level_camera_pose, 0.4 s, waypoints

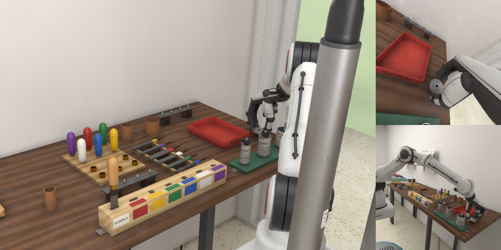R 302 680 1524, -2 100 2, -46 -2 89, 45, tips 22 34 176, 33 101 178, 9 100 178, -14 61 79, -31 59 72. Base. Camera 1512, 2 40 91, 100 -4 0
R575670631498600502454498589045t500500500i500500500m500500500r500500500l500500500 B500500500

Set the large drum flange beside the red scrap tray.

R576672631498600502455497589030t501513498i499493499m500493498l501500500
